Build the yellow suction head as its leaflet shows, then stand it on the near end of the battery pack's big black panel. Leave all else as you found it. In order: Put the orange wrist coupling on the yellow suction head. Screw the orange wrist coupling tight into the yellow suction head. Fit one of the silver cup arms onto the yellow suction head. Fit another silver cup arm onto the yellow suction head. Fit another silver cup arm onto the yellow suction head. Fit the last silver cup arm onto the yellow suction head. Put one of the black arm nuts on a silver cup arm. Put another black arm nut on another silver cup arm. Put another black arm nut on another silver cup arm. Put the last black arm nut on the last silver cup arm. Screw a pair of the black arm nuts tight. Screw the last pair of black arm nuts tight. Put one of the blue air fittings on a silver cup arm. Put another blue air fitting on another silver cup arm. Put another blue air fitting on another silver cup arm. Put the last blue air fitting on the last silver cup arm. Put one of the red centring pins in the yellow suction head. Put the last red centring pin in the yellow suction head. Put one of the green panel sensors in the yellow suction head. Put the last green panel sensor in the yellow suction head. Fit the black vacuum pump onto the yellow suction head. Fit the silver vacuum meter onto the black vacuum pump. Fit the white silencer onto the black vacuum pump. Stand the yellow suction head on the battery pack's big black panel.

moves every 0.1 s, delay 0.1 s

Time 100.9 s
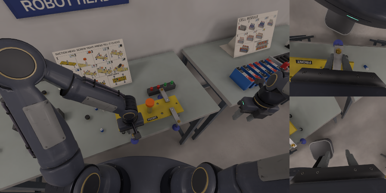C554 R607637316500600500599500487050e580537255 L484666314500600500405500469025e432549304 E501554

L499505499
L500505499
L500505499
L500505499
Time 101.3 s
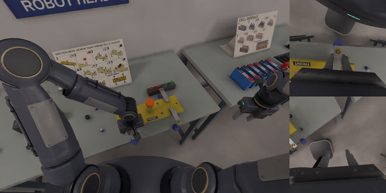C554 R607637316500600500599500487050e580537255 L484669314500600500405500469025e434551306 E501554

L499504499
L499502499
L499499499
hold
hold
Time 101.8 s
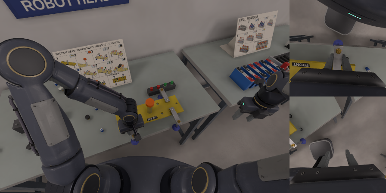C554 R607637316500600500599500487050e580537255 L484670314500600500405500469025e434551306 E501554

hold
hold
hold
L500500499500500500512
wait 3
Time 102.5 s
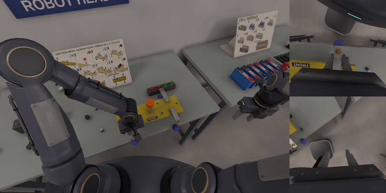C554 R607637316500600500599500487050e580537255 L484670313500600500405500469036e434551306 E501554

L499499499
hold
L499495499
L499484500500498500500
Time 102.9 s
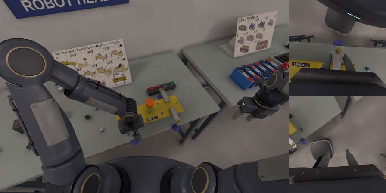C554 R607637316500600500599500487050e580537255 L484669313500600500405500469037e434551306 E501554

L492475503500490500500
L476474508500475500503
L463480513500462500505
L458489515500455500500
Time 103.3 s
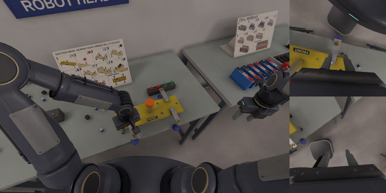C554 R607637316500600500599500487050e580537255 L475659317500600500420500440037e425545294 E501554

L460497515500453500507
L463501515500452500500
L465503514500452501500
L466504512500453501500
